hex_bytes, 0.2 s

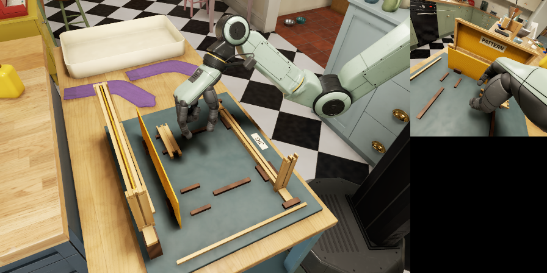R -12 522 517, 10 96 -28, -91 -3 -42, 26, tips 19 25 149, 20 87 150, 8 53 90, -14 49 80. Base. Camera 658, 0 73 69, 100 -1 0

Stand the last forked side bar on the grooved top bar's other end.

5E488C81F7EE8A97F3C6B800800800800800800800800800800800800800800800
